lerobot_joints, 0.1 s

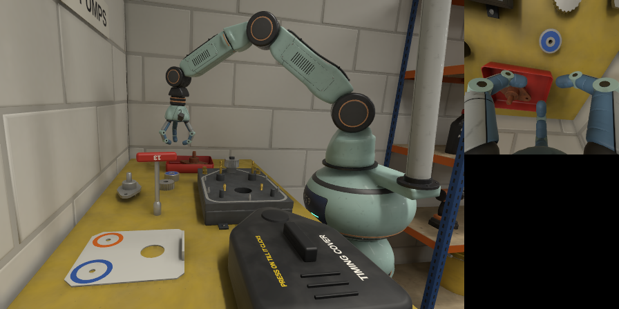R joints 28 39 77 3 56 -9, 524 -290 982, 3 -3 -100, 94 -35 4, 50, tips 0 -33 134, 29 16 133, -29 16 134. Torso joints 296. Base. Camera 497 746 1161, -18 -96 -21, -98 18 5
{"j1.pos": 28.4, "j2.pos": 39.1, "j3.pos": 76.8, "j4.pos": 2.7, "j5.pos": 56.0, "j6.pos": -9.2, "grip.pos": 35, "thumb_x.pos": 0.0, "thumb_y.pos": -33.3, "thumb_z.pos": 134.1, "index_x.pos": 28.6, "index_y.pos": 16.4, "index_z.pos": 133.2, "middle_x.pos": -28.6, "middle_y.pos": 16.0, "middle_z.pos": 133.8, "t1.pos": 295.6, "forward.pos": 0.0, "left.pos": 0.0, "turn_left.pos": 0.0}

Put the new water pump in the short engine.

{"j1.pos": 22.4, "j2.pos": 40.5, "j3.pos": 73.3, "j4.pos": 2.6, "j5.pos": 58.5, "j6.pos": 5.4, "grip.pos": 35, "thumb_x.pos": 0.0, "thumb_y.pos": -33.1, "thumb_z.pos": 134.0, "index_x.pos": 28.4, "index_y.pos": 16.6, "index_z.pos": 133.1, "middle_x.pos": -28.4, "middle_y.pos": 16.0, "middle_z.pos": 133.9, "t1.pos": 295.6, "forward.pos": -0.2, "left.pos": 0.0, "turn_left.pos": 0.0}
